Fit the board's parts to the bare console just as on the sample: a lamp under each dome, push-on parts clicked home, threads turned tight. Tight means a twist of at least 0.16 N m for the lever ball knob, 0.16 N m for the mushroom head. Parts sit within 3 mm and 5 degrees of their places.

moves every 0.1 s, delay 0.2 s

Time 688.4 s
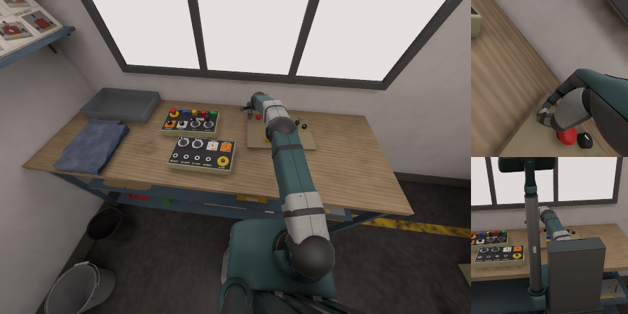C556 R524671448500600500492500600001t515533624i516556625m506544569e538591336

R482480485500497500500m500500497
R471483477500495500500
R460484469500493500500
R453485463500492500500t502511497m500500497
R450485460500491500500
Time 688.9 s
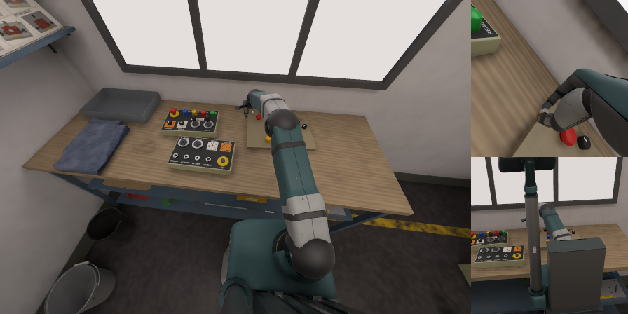C556 R513663439500600501485499599001t515534624i516556625m506544566e533577330

R449486459499491500500
R448487459499491500500m500501499
R447487459499490500500
R447486460500490500500
R447486460499490500500
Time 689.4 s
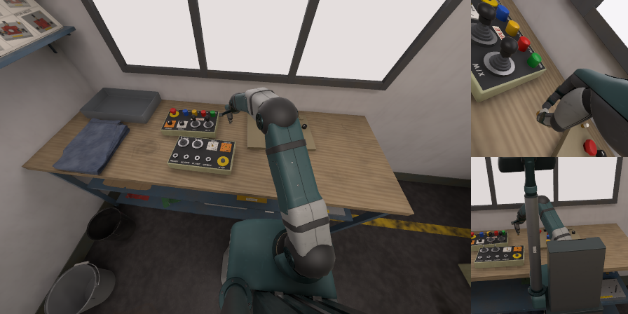C556 R487656418500600501469499595001t516534624i516556625m506545563e524561318

R447486459499490500500
R447486459500489500500
R448486459500489500500
R448487459499489500500
R447487459499489500500
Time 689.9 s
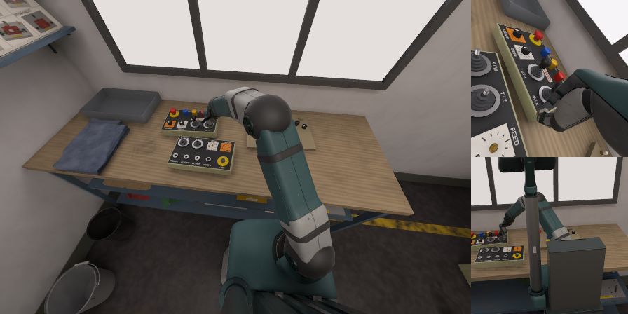C556 R463649400500600501453499588002t516534624i516556625m506545563e517554309

R447486459500489500500
R448486458500489501500
R448488458500489501500
R449498460499489500500
R453510463499490500500
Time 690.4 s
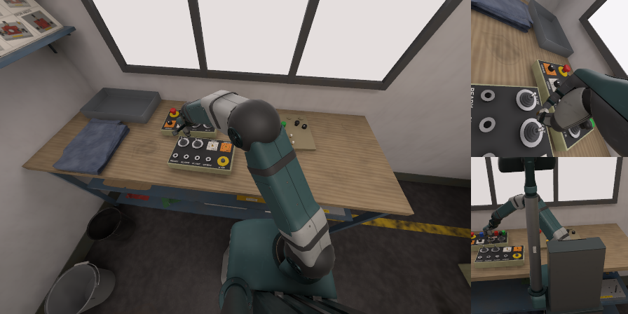C556 R434642377500600501435499576002t516534624i516556625m506545563e507549298

R467526474500493500500
R482536485
R493536494
R497528497500500501500
R499515499
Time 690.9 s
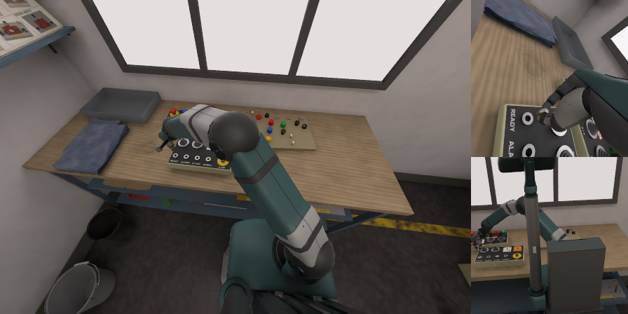C556 R420654366500600500427500569002t516534624i516556625m506545563e498556297

R501506499500500500500
R501500500
hold
hold
hold
hold
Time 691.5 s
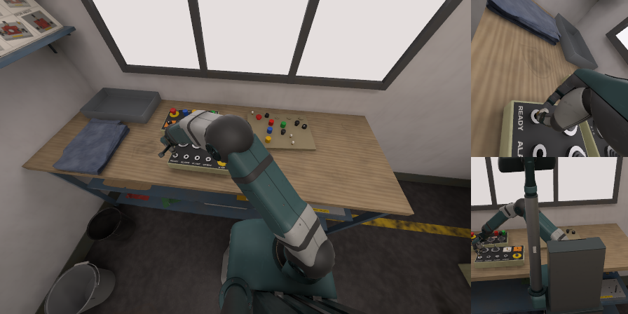C556 R419658366500600500427500569002t516534624i516556625m506545563e497557298

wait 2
R500503502499501500500
R500506503498501499500
R501508503
R501508501
R501509500
R500509499
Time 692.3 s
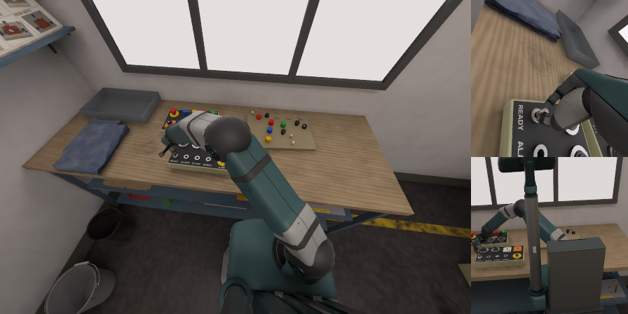C556 R420661367501600498428502570002t516534624i516556625m506545563e496559299

R500506500
R500503500
hold
Rt502511497i501491497
Rt502508498i501493498
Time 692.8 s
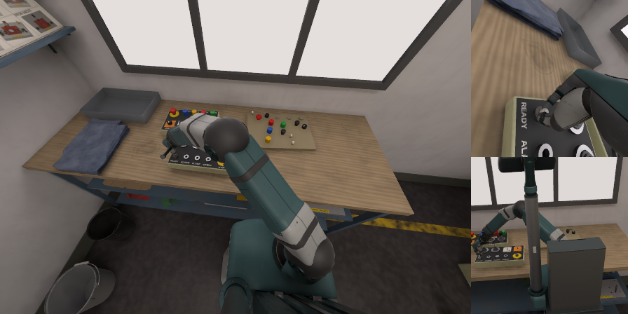C556 R420664367501600499428502570001t516534624i516556625m506545563e495561300

R500499500t500503499i500497499
R500498500t499498500i500501500
R500495500t500496500i500503500
R501493500t500497500
R501489499501500501500
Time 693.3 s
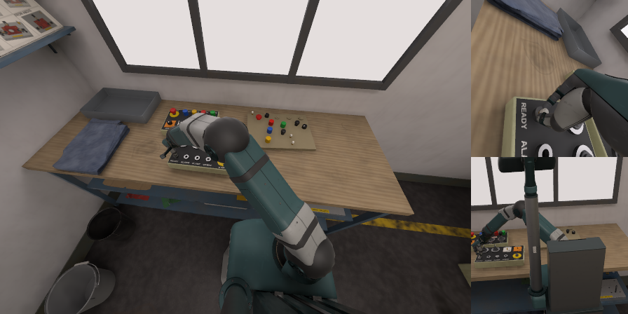C556 R419663367501600498428502569004t515532624i516557625m506545563e495560300

R502488499t500501500i500503500m500498503
R501491499501499501500t500501500m500497505
Ri499503500m500499507
hold
R500500500500500500500m500500503
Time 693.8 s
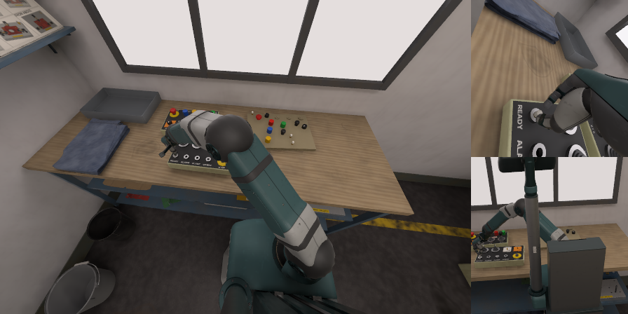C556 R420659367500600500428500569006t516531624i516562625m506542568e497558299

Rt499504500i500495500m500501505
hold
R500501500t500504500i501495500
Rt500504500i501494500
R501501500
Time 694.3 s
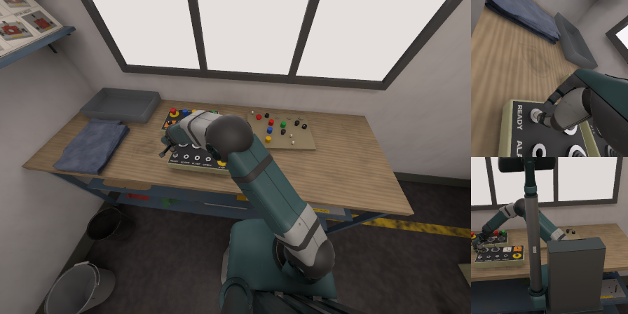C556 R420659367500600500428500569002t515534624i516559626m507544574e497558299

R501501500t500503500i500494500
R500501500t500504500
R500502500
R500503500t500504500
R500505500t500501500i500497499
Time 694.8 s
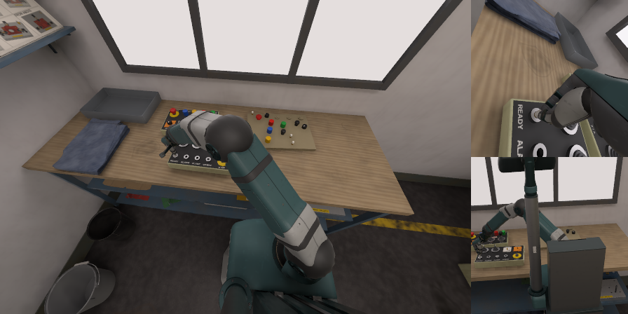C556 R420660367500600500428500569000t515539624i516552626m506544574e497558299

R500507500t500505498i501492497m500500499
R500508500t501510496i502488495m500500497
R501511499t501508497i502491497
R501513499t501509497i502491497m500500497
R501516499t501510497i502490497m500500497
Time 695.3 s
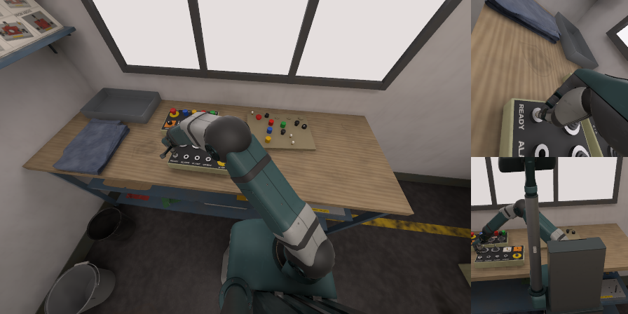C556 R419661367499600501428499569000t515540624i517550625m506544572e496559300

R501516500t501511497i501489496m500500497
R502515499t501513496i501488495m500500497
R502509499t501510497i501492497m500500497
R501502499t501508498i501494498m500500497
R501495499
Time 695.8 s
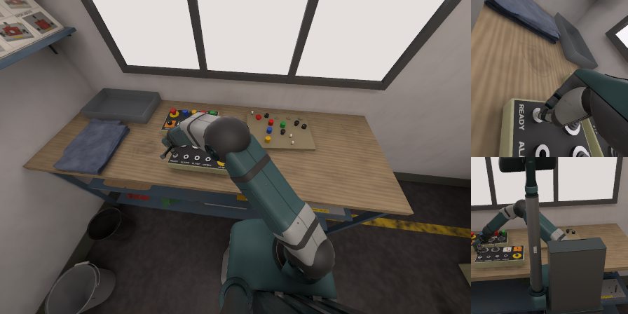C556 R419662367499600501428499569000t515540624i517550625m507544568e495559300

R501489499m500500501
R501489500t501509497m500500501
hold
Rt501510497i501492497
Rt502511496i502490496m500500499
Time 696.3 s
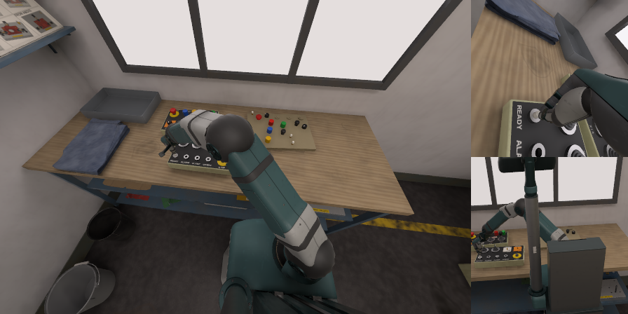C556 R420658367500600500428500569000t515540625i517550625m507544567e497557299

Rt502513495i502488495m500500498
R500497500
R501488501t501503498i500498499m500500502
R504479504500501500500t501488500i499514501m500500506
R515476512500503500500t500480500i498523501m500499508
R526479522500506500500i499521500m500500506
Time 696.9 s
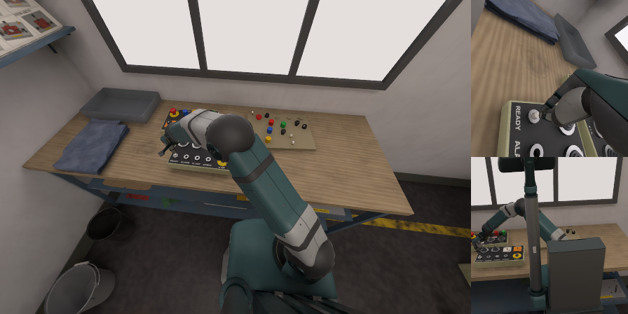C556 R420655367500600500428500569000t515540624i517551625m507544567e499555298

R539489533500509500500t500489500m500500503
R547497540500511500500
R551503544500511500500
R552504545500511500500
R553504545500511500500i500499500
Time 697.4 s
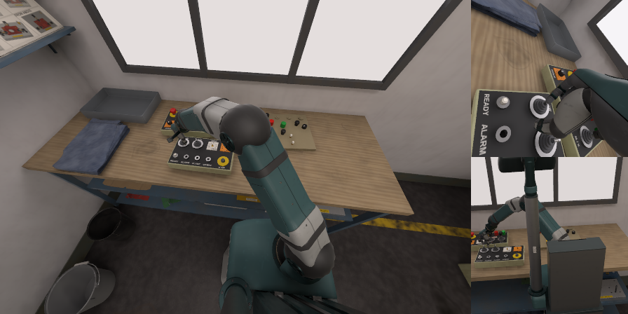C556 R437648381499600500438500579022t515521624i515573625m507544574e507552302

R553504544500511500500t500501500
R553504544500511500500
R553504545500511500500
R553504545500511500500
R553504544500510500500
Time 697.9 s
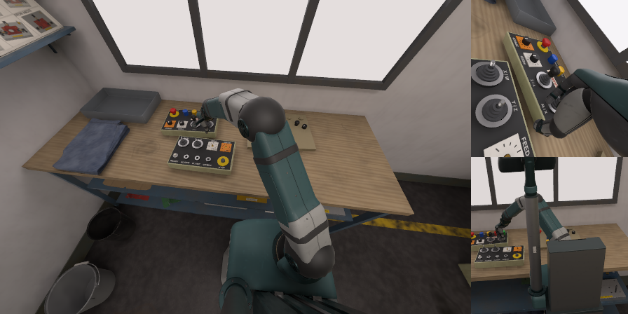C556 R464651404499600500455500589022t515521624i516573625m507544574e516556312

R552504544501510500500
R553505544501510500500
R553505544500509500500
R553504544500509500500
R552504544501509500500
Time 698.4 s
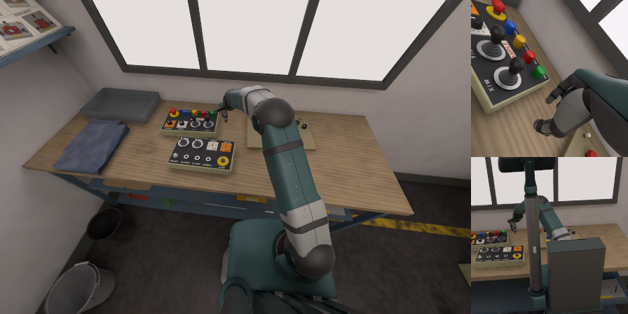C556 R490653426499600500473500596021t515521624i516572625m507544574e526566323

R552504543501509500500
R552505543503508500500
R550505541505508500500
R544507536507507501500
R536510528507505501500
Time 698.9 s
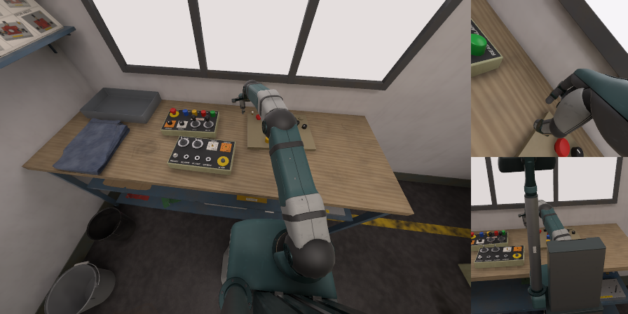C556 R516655448500600502488498599021t515521624i516572625m507544574e536587334

R524514519506503500500
R513515511504501500500
R505510505
R502503501501500500500
hold
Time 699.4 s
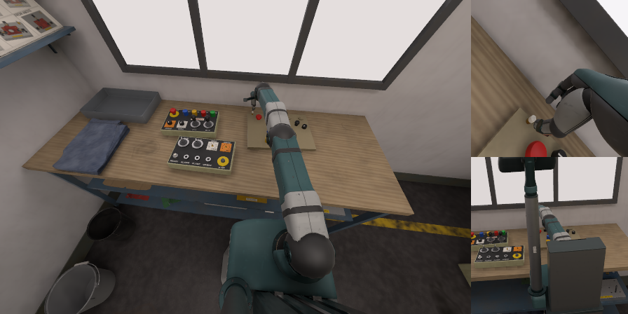C556 R530661459499599510495490599021t515522624i516572625m507544574e540603338

R500499500
hold
hold
R500510500501500500500t500504500i500495500
R500519500502500500500
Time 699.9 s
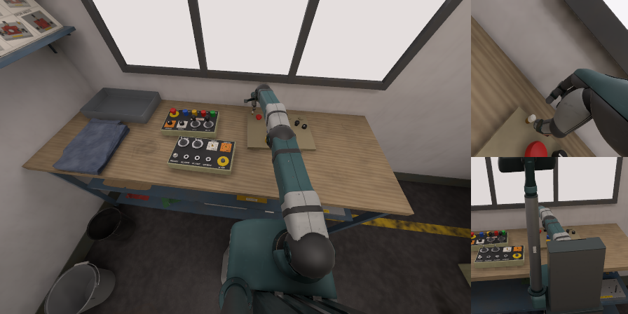C556 R530662459499599511495489599021t515522624i516572625m507544574e540603338

R500523500i500495500
R500518500t500503501i500495500
R500512500t500503500i500495500
R500506500t500504500i500495500
Rt500505500i500495500
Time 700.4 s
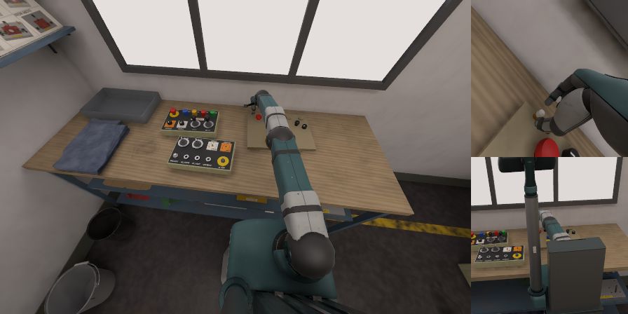C556 R530670460499599512495488599014t515526624i516566626m507544574e540606338

Ri500495500
Rt500504500i500495500
R500500500t500504500i501494500
Rt500505500i501494500
Rt500501500i501498500
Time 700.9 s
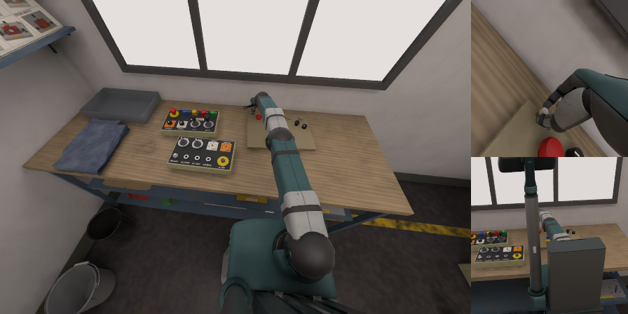C556 R530671460499599512495488599005t515531624i516559626m507544574e540606338

Rt500505498i500495497
Rt500509497i501490496m500500497
Rt501512496i502488495
Ri502489496m500500497
R499498500t502512496m500500497
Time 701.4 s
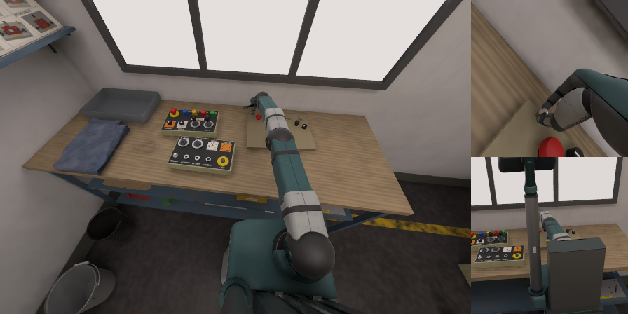C556 R530671460499599512495488599001t515533624i516556625m507544572e540606338

R497492497m500500497
R493484493500499500500m500500497
R484482484499498500500
R475484475499496500500m500500497
R465487465498494500500
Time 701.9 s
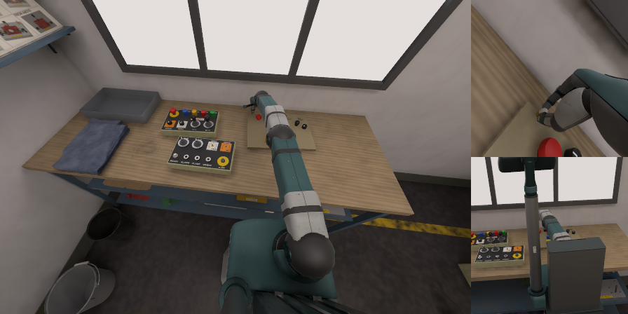C556 R528667458499599512494488599001t515534624i516556625m507544568e539595337

R458488458498493500500
R456489454498493500500m500500497
R455490454498492500500
R454490455498492500500
R453490455497491499500
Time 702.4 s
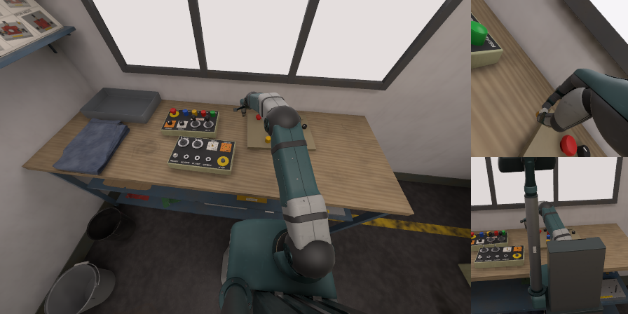C556 R511661441498599511484489598001t515534624i516556625m507544565e533574329

R453490454497491499500
R454490455498491500500
R454490455498491500500
R453490455498490499500
R453490454498490499500
